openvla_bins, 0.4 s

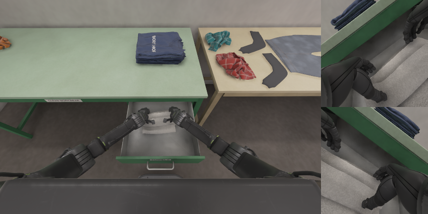R 68 59 848, -15 47 87, -1 -88 47, 64, tips 13 1 105, 18 77 105, 3 77 106, -11 78 103, -23 76 91. L -83 67 843, 15 47 87, 0 88 -47, 64, tips 12 -1 105, 18 -77 105, 3 -78 105, -10 -78 102, -23 -76 91. Base. Head 0 57. Camera 1411, 0 -54 -84

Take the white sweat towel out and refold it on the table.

128 129 129 124 129 127 202 128 128 128 128 128 128 128 128 128 128 128 128 128 128 128 128 129 129 124 127 128 201 128 128 128 128 128 128 128 128 128 128 128 128 128 128 128 128 128 128 128 128
